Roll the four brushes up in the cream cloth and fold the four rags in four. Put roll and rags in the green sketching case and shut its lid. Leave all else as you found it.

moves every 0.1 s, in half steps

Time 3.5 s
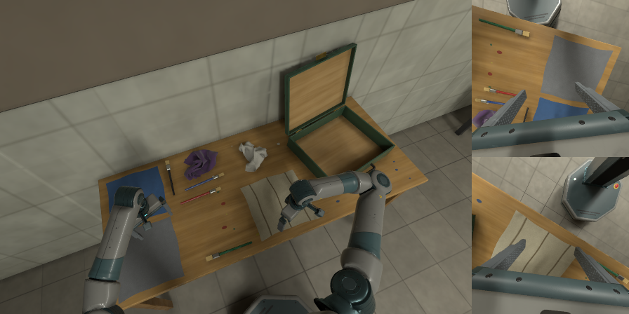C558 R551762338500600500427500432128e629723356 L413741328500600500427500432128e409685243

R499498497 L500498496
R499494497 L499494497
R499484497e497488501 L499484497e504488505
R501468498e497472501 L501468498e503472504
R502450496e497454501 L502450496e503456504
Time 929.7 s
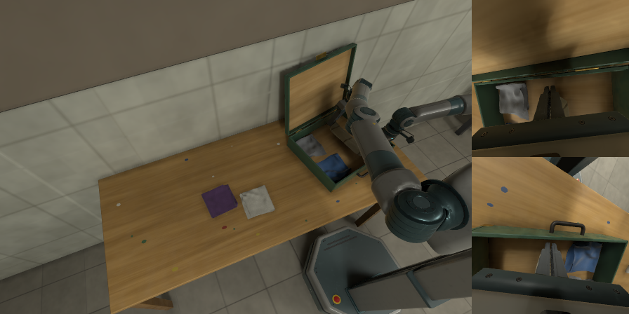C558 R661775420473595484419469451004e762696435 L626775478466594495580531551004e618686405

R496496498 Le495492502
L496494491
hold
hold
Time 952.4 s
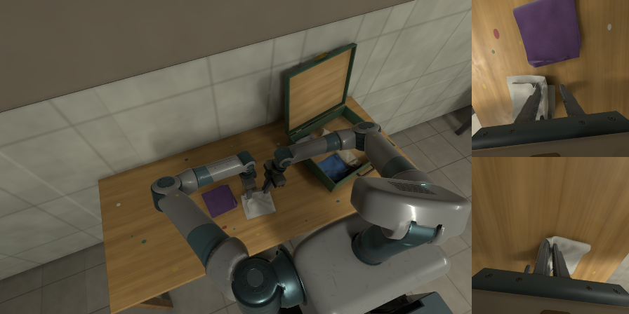C558 R528783381475596488533496406010e627702400 L506782380503600495467505594050e438689337

hold
hold
R501492498499500502500 L504496500
R502484496500500504500 L509496500
R503476495498500508500e516488504 L517492502498500499500
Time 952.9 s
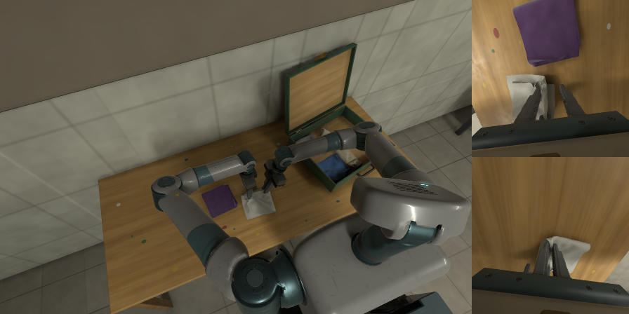C558 R528782381474596487533497406010e628702400 L507781380503600495467505594050e438689337

R504470493497500510500 L520492504
R501472494497500510500 L520492504497500501500
R501476494498500508500 L519492503
R500484496 L512494502498500499500
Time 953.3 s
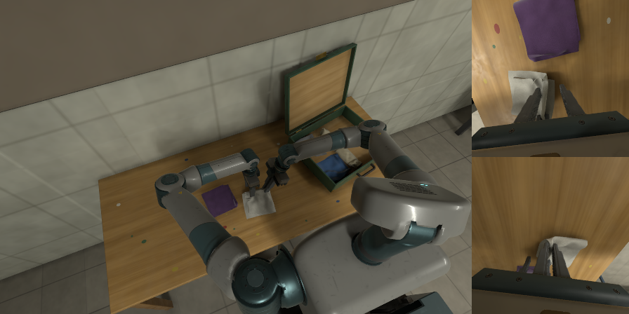C558 R528778380469594486534497406010e632700401 L510780381502600494467507594050e441689339

hold
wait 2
R501498498
hold
L501502498
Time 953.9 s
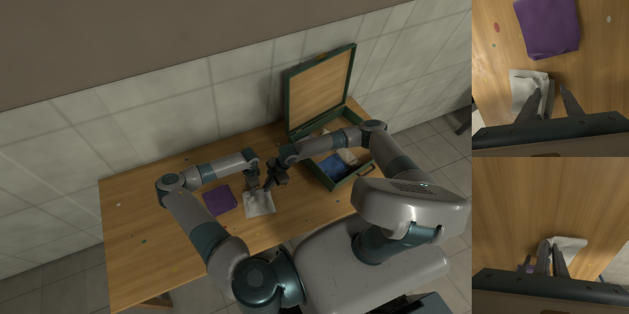C558 R528777380469594486534497406010e632700401 L510780382503600493467507594050e441689340

L502510496498500499500
L500520496497500501497
L500528496496500500500
L500532496
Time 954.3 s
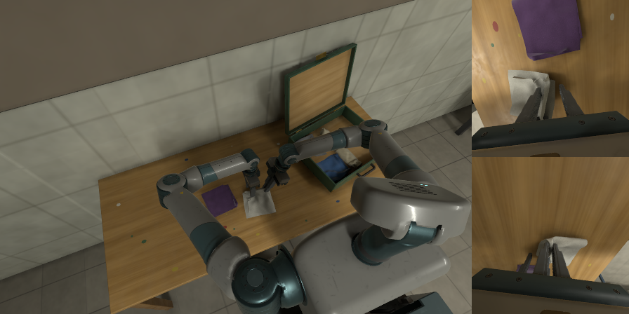C558 R528777380469594486534497406010e632700401 L510783381503600492467509594047e442690340

L502530496
L503524495500500500495
L501514494500500500500
L502508492498500499494
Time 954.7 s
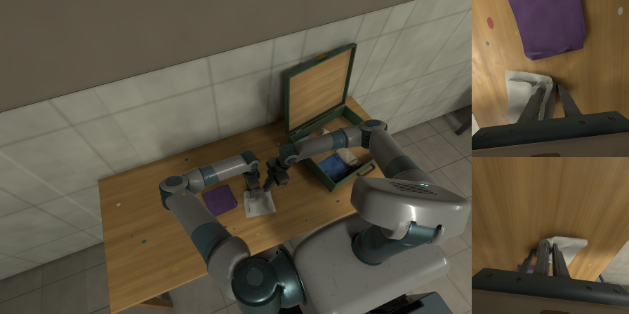C558 R528777380469594486534497406010e632700401 L510787381503600491467510594042e443693340

L503504490
L503502490498500499494
L504500489498500499500
L502500488496500498492
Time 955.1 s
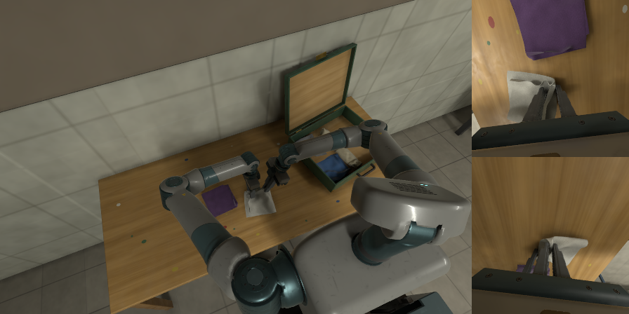C558 R528777380469594486534497406010e632700401 L511788380504599490467511594030e443694339

L502500488
L502500488495500497492
L504500489494500499500e504498505
L504500489494500499495e506498506
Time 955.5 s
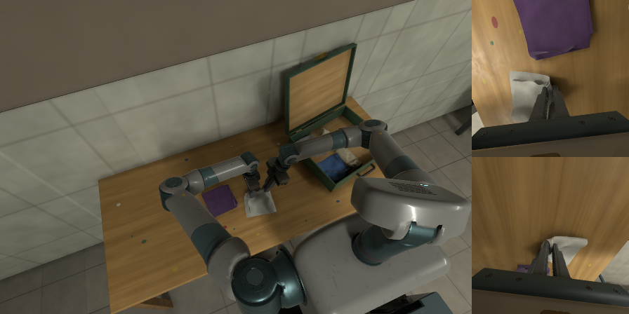C558 R528777380469594486534497406010e632700401 L511788378505599487467514594014e443694339

L504500489
L503500490496500498496
L503500490496500498500
L502500492496500498497
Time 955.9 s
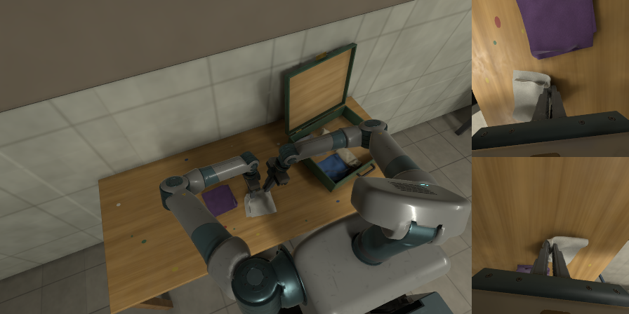C558 R528777380469594486534497406010e632700401 L512788377506599485468516593007e443694339

hold
L500498496
L500496496
hold
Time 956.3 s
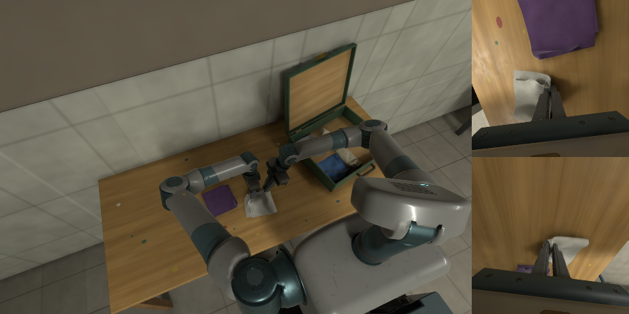C558 R528777380469594486534497406010e632700401 L512788376507599484468517593007e443694339

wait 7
L501498498
hold
L499494497
R501496498501500498500 L500488496503500499500
L498480495507500499500
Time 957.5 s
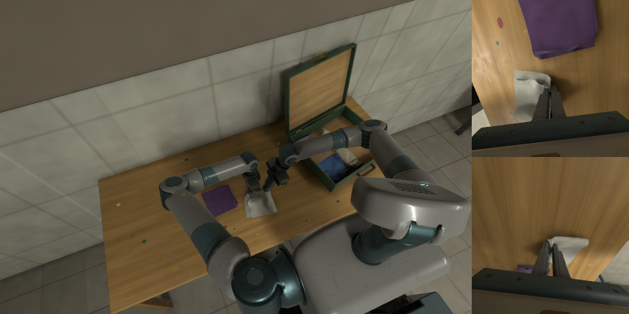C558 R528777380469594486534497406010e632700401 L512787376507599484468517593007e442693339

R500496496500500496500 L498474495511498497500
R501492494502500492500 L498466492514498496500
R502486492505500491500 L500458488516498495500
R503480490508500490500 L501448487519500494500
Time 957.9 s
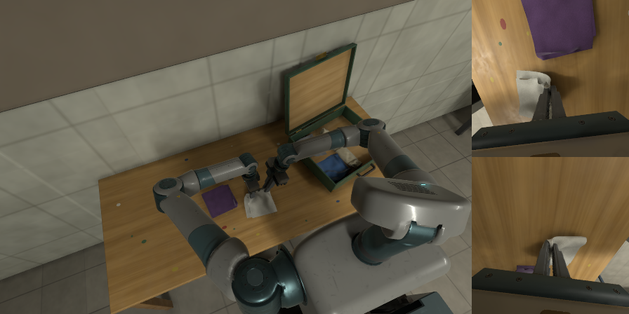C558 R528776380472595487534497406010e630698402 L512782375508599492467511594007e438691336

R504476489508500489500 L502442483519500494500
R504474489509500487500 L502444483517500493500
R503476490508500489500 L502452483515498494500
R504480493507502492500 L500464488510498494500
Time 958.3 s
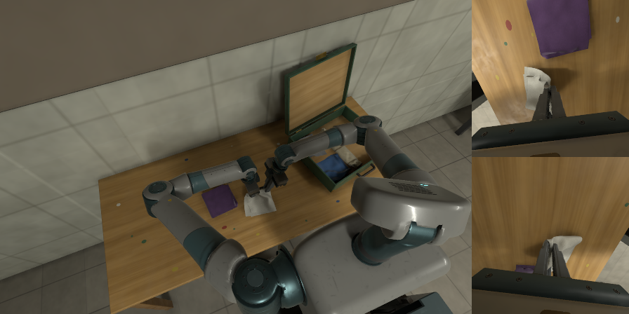C558 R529772378478597492533499406010e625695403 L512773373512599502467502594006e432688331

L502478492
R502494496502500496500 L502488496
hold
hold
